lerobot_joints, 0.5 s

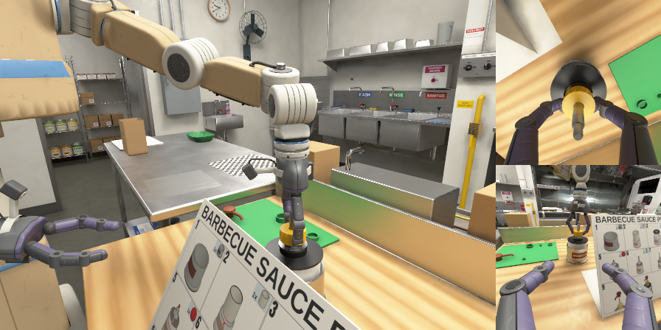R joints 1 -5 -39 77 -21 -4 83, 336 151 204, 47 86 -20, 88 -48 0, 75, tips 0 -46 146, 0 45 146. L joints 55 23 0 23 -52 -74 -7, 489 435 162, 0 1 -100, -79 62 1, 39, tips 0 29 145, 0 -27 145. Torso joints 745. Camera 806 59 436, -73 63 -28, 66 75 -5
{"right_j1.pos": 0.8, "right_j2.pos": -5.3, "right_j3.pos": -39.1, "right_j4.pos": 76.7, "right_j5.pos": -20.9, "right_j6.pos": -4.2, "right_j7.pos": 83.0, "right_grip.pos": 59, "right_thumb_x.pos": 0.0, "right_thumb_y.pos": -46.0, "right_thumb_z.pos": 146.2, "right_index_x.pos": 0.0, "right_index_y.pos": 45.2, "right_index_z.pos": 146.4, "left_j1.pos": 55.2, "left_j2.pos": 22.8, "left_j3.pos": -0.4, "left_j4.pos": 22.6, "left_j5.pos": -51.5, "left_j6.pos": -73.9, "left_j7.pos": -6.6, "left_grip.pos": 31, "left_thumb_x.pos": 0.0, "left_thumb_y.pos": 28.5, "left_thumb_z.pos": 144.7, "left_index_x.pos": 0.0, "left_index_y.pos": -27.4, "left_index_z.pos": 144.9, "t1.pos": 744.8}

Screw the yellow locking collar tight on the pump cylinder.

{"right_j1.pos": 0.9, "right_j2.pos": -5.3, "right_j3.pos": -39.1, "right_j4.pos": 76.8, "right_j5.pos": -20.9, "right_j6.pos": -4.5, "right_j7.pos": 83.1, "right_grip.pos": 59, "right_thumb_x.pos": 0.0, "right_thumb_y.pos": -46.5, "right_thumb_z.pos": 146.2, "right_index_x.pos": 0.0, "right_index_y.pos": 45.2, "right_index_z.pos": 146.1, "left_j1.pos": 58.4, "left_j2.pos": 23.7, "left_j3.pos": -10.1, "left_j4.pos": 14.7, "left_j5.pos": -53.3, "left_j6.pos": -63.9, "left_j7.pos": -68.8, "left_grip.pos": 19, "left_thumb_x.pos": 0.0, "left_thumb_y.pos": -12.1, "left_thumb_z.pos": 124.6, "left_index_x.pos": 0.0, "left_index_y.pos": 26.4, "left_index_z.pos": 111.1, "t1.pos": 744.0}
